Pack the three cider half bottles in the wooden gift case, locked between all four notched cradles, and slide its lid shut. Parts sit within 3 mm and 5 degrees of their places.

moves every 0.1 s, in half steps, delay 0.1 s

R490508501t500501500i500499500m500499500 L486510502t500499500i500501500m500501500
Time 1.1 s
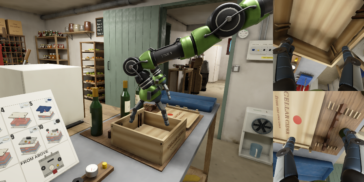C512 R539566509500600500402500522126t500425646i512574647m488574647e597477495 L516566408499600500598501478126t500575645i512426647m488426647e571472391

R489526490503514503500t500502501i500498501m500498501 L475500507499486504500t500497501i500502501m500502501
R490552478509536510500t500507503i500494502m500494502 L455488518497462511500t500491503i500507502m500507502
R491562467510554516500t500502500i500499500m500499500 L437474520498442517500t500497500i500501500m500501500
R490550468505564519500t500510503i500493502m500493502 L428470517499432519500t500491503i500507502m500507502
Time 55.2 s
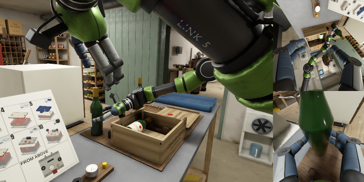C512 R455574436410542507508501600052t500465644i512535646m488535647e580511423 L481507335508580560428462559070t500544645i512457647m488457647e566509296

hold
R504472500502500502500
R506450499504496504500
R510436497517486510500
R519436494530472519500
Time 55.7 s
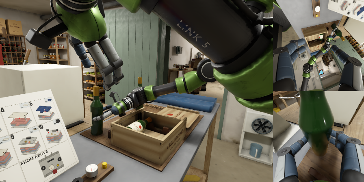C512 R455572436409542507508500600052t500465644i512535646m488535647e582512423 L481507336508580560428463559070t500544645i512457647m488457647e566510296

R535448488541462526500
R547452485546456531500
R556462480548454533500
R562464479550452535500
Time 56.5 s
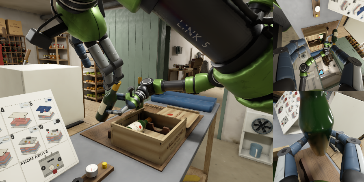C512 R471557430404514474471446579052t500465645i512534646m488535647e595517421 L481507336508580560428462559070t500544645i512457647m488457647e566509296

R566482476548452535500
R566484478548452535500
R566486478546450535500
R566488478546448535500
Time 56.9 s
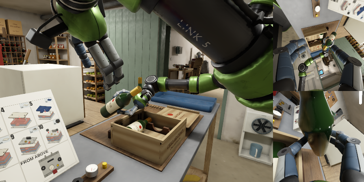C512 R482554425414507450466420549052t500465645i512534646m488535647e599518421 L481507335508580560428462559070t500544645i512457647m488457647e566509296

R564490479544448533500
R564492477544446531500
R564496479544446531500
R564498479544444531500
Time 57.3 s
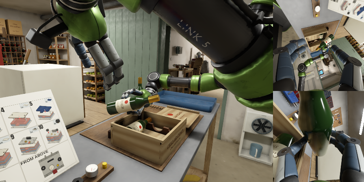C512 R494553421432508427474405514052t500464645i512534646m488534647e601519420 L481507336508580560428462559070t500544645i512457647m488457647e566509296

R564500479542444529500
R564502479541442527500
R564504479539442528500
R562504479539440526500
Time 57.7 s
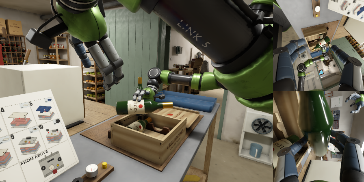C512 R506554417458519411492402482052t500464645i512534646m488534647e603519419 L481507336508580560428462559070t500544645i512457647m488457647e566509296

R560504477539440526500
R558504479539438526500
R556504480537438524500
R554504482537438524500
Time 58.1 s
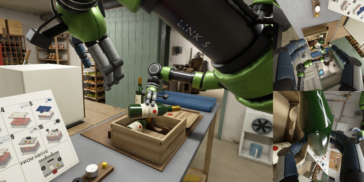C512 R517556413487537408518410461052t500464645i512534646m488534647e604520417 L481507336508580560428462559070t500544645i512457647m488457647e566509296

R546506483537440522500
R541504485535442522500
R527502489530448519500
R519502492526456517500
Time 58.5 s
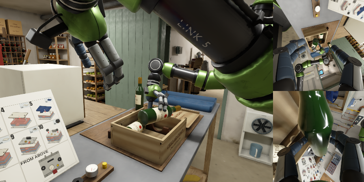C512 R526558410513557419546424454052t500464645i512534646m488534647e606520415 L481507335508580560428462559070t500544645i512457647m488457647e566509296

R509500495517472512500
R506498497509484507500
R504496500
hold
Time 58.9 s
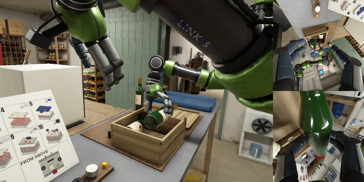C512 R528559410524568431562434456052t500464645i512534646m488534647e607521413 L481507335508580560428462559070t500544645i512457647m488457647e566509296

R502496502500500500500
hold
hold
R500516498
R500538496
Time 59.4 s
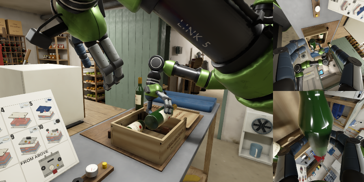C512 R528559410525568431562435457052t500464645i512534646m488534647e607521413 L481507335508580560429462559070t500544645i512457647m488457647e566509296

R500556496
R502560498
R502560500
R504558500
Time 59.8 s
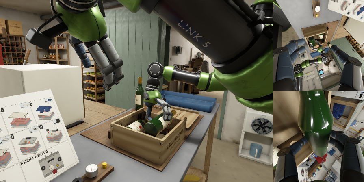C512 R528568409525568431562434457052t500464645i512534646m488534647e607521413 L481507335508580560428462559070t500544645i512457647m488457647e566509296

R506552497
R508546497
R509540495
R509534495
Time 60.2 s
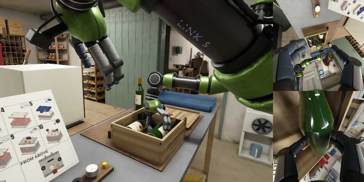C512 R528578409525568431562434457052t500464645i512534646m488534647e608521413 L481507335508580560428462559070t500544645i512457647m488457647e566509296

R507526495
R506518497
R504510500
hold
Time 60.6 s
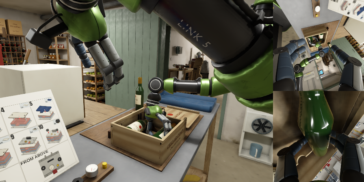C512 R529584408525568431562434457052t500464645i512534646m488534647e608521413 L481507335508580560428462559070t500544645i512457647m488457647e566509296

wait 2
R502500500t500514497i500489498m500489498
Rt500501500i500499500m500499500
Rt500498500i500501500m500501500
Rt500497500i500502500m500502500
Rt500497500i500503500m500503500
Rt500497500i500503500m500503500
Rt500499500
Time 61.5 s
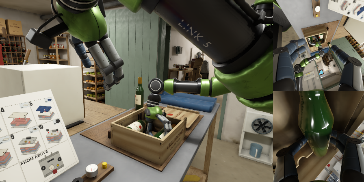C512 R529585408524568431562434457059t500461645i512537647m488537647e608521413 L481507335508580560429462559070t500544645i512457647m488457647e566509296

Rt500499500i500502500m500502500
R496490504
R483472512
R472452521
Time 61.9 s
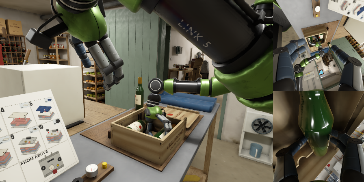C512 R529584408524568431562435457062t500460645i512539647m488540647e608521413 L481507335508580560429462559070t500544645i512457647m488457647e566509296

R466438524t500499501
R470428522500502500500
R476416519502504500500
R487424524507514505500t500499500i500502500m500502500
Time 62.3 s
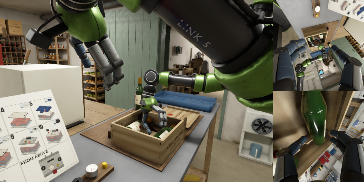C512 R523574412524569431562435456064t500459646i512540647m488540647e603520415 L481507335508580560428462559070t500544645i512457647m488457647e566509296

R496446533516532514500
R504472554525550521500t500497500i500504500m500503500
R511486579531562529500i500503500
R512490603536568530500t500496500i500504500m500504500
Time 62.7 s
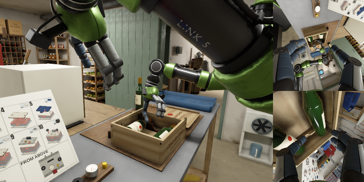C512 R521565420503577436556446437068t500457646i512542647m488542647e608521413 L481507335508580560429462559070t500544645i512457647m488457647e566509296

R512492619536570532500m500503500
R511494630536570532500t500496500i500503500m500504500
R514496637536570534500
R514498643536570536500i500502500
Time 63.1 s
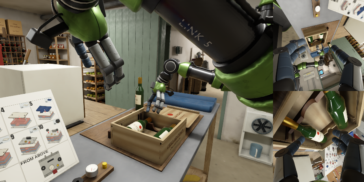C512 R522564441465585461531471409075t500453646i512545647m488546647e622522408 L481507335508580560429462559070t500544645i512457647m488457647e565509296

R515500647536568536500
R515504649535566538500
R515508651535564538500
R515514653533560541500
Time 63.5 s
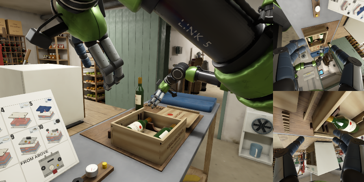C512 R524564468438578499494494400077t500452646i512547647m488547647e629521403 L481507335508580560429462559070t500544645i512457647m488457647e565509296

R513520653531556541500
R509526652527550541500
R507530652523546544500
R500530643519540544500
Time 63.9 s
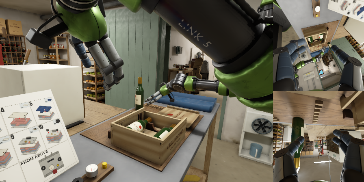C512 R525567496426558534462505408078t500452646i512547647m488547647e626521404 L481507335508580560429462559070t500544645i512457647m488457647e565509296

R490530626517532542500
R487524596512524535500
R488516558507514523500
R495508529504508514500
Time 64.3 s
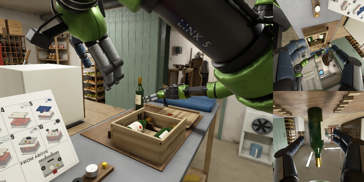C512 R524571518423536552445502417078t500452646i512547647m488547647e615521415 L481507336508580560428462559070t500544645i512457647m488457647e565509296

R499502508
hold
hold
hold
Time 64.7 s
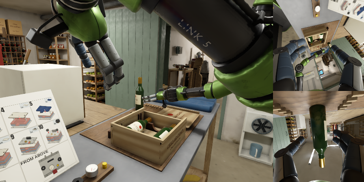C512 R523572520422532554443500418078t500452646i512547647m488547647e612521418 L481507335508580560429462559070t500544645i512457647m488457647e566509296

hold
R485506512
R468512522
R457516529
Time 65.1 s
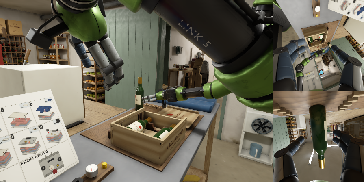C512 R522573521422532554443500418078t500452646i512547647m488547647e611521418 L481507335508580560429462559070t500544645i512457647m488457647e565509296

R455518529
R461516527
R468512522t500504500i500496500m500496500
R479508514t500505500i500495500m500495500
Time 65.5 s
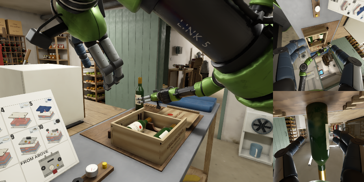C512 R514576526422532554443500418077t500452646i512547647m488547647e603518426 L481507336508580560428462559070t500544645i512457647m488457647e565509296

R489504507t500505500i500495500
R494500503t500505500i500495500m500495500
Rt500505500i500495500m500495500
Rt500505500i500495500m500495500
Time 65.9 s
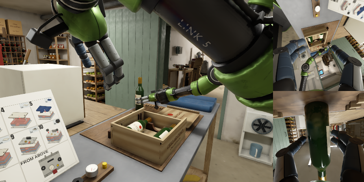C512 R511577528422532554443500418066t500458646i512541647m488541647e599517430 L481507336508580560429462559070t500544645i512457647m488457647e566509296

R502498500t500505500i500495500m500495500
Rt500505500i500495500m500495500
Rt500505500i500495500m500495500
Rt500505499i500497499m500496499
Rt500515497i500489498m500489498
Rt500525493i500481496m500481496
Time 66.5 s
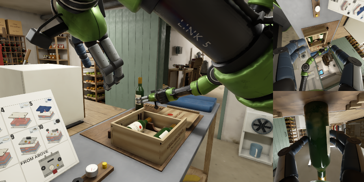C512 R511577528422533554443500418056t500463646i512536647m488536647e599516430 L481507335508580560428462559070t500544645i512457647m488457647e566509296

Rt500527491i500478495m500479495
Rt500528492i500477495m500477495
Rt500527492
hold
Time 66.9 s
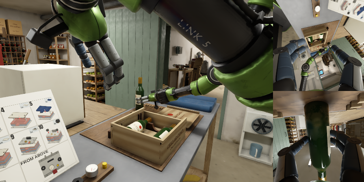C512 R511577528422533554443500418052t500466645i512536646m488536646e599516430 L481507336508580560429462559070t500544645i512457647m488457647e566509296

R502496496
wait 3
R502470496500500498500
R503448492501498494500
R501436478508496479500
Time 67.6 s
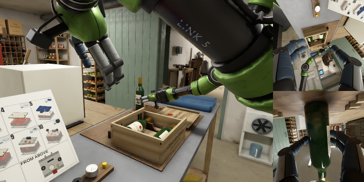C512 R511576527423534554443500418052t500466645i512536646m488536647e599517430 L481507336508580560428463559070t500544645i512457647m488457647e566509296

R505442453514494460500
R509452418518490444500
R510456390517486434500
R514458372514482428500
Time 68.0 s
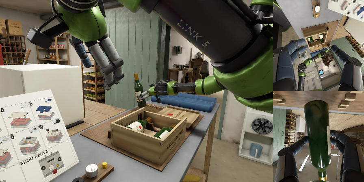C512 R512567518431549554449520416052t500466645i512536646m488536647e605519422 L481507336508580560429463559070t500544645i512457647m488457647e566509296

R515456365510478428500
R521456363506474429500
R521456365502470431500
R523458367500466432500
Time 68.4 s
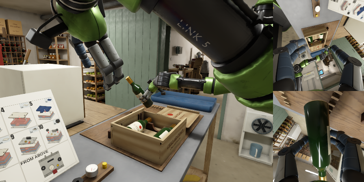C512 R515561495451572549475542413052t500466645i512536646m488536647e614521413 L481507336508580560428463559070t500544645i512457647m488457647e566509296

R524462371497464434500
R522468371495460436500
R522474373491456439500t500525493i500476495m500475494
R518482373489454441500
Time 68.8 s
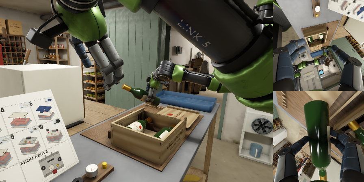C512 R519556472475588539512543411052t500466645i512536646m488536647e618522409 L481507336508580560429462559070t500544645i512457647m488457647e566509296

R516488373487452443500
R514494376485450443500
R513498382484448445500
R512500392484448445500
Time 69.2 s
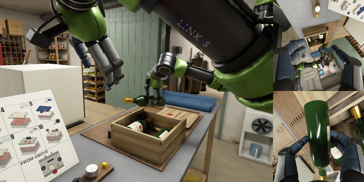C512 R523556449498596528551525417052t500466645i512536646m488536647e618522409 L481507335508580560429462559070t500544645i512457647m488457647e566509296

R511502404484448447500
R508502427485454455500
R505502451488462463500
R501500474491474475500
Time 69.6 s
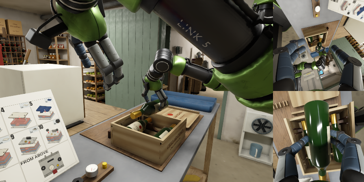C512 R525557433520595522577499436052t500466645i512536646m488536647e613521409 L481507335508580560428462559070t500544645i512457647m488457647e566509296

R501498488494486487500
R502496496497494494500
R502494500498498498500
hold
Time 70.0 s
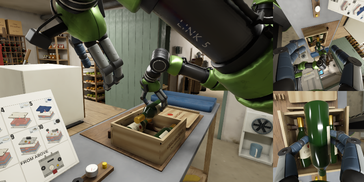C512 R525557431527594522582490443052t500466645i512536646m488536647e609521409 L481507335508580560428462559070t500544645i512457647m488457647e566509296

R502494500
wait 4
R504496502
hold
hold
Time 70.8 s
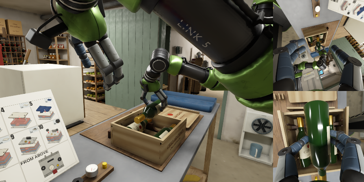C512 R525557431527594521582489444052t500466645i512536646m488536647e609521409 L481507335508580560428462559070t500544645i512457647m488457647e566509296

hold
R500518500496500504500
R498542502493502507500
R500560502
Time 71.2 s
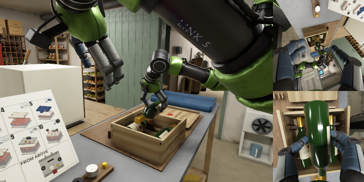C512 R525560431526594521582490444052t500466645i512536646m488536647e610521409 L481507335508580560428462559070t500544645i512457647m488457647e566509296

R498562500494502505500
R500560500
R502554500
R502548500
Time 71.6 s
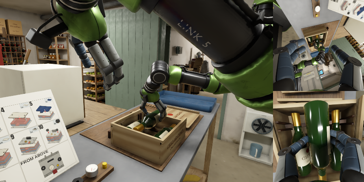C512 R524572432525595517581489443052t500466645i512536646m488536647e612521409 L481507335508580560428462559070t500544645i512457647m488457647e566509296

R502542498
R502532498
R502522498
hold
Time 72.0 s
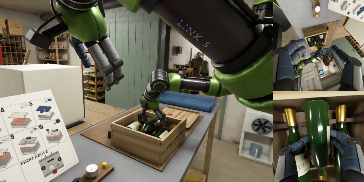C512 R524580432524595518582490443052t500466645i512536646m488536647e612521409 L481507335508580560428462559070t500544645i512457647m488457647e566509296

hold
hold
R502494500
hold
Rt500523494i500479495m500479494
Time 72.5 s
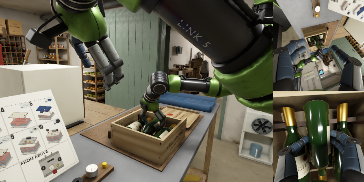C512 R524581432524595518582490443052t500466645i512536646m488536647e612521409 L481507335508580560428462559070t500544645i512457647m488457647e566509296

Rt500517497i500484497m500484496
Rt500512498i500488498m500488497
Rt500509499i500491499m500490498
Rt500508499i500493499m500492498
Rt500507499i500494499m500494498
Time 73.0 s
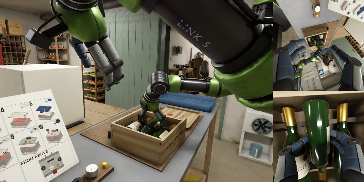C512 R524581432524595517582490443054t500464645i512535646m488536647e612521409 L481507335508580560428462559070t500544645i512457647m488457647e566509296

Rt500506499i500495499m500495499
Rt500505499i500496499m500495499
Rt500503500i500498500m500496500
hold
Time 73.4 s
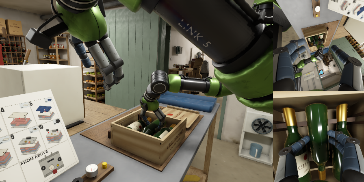C512 R524580432524596517582490443048t500467645i512531646m488534646e612521409 L481507335508580560429462559070t500544645i512457647m488457647e566509296

R500496500
Rm500496500
R502496500
hold
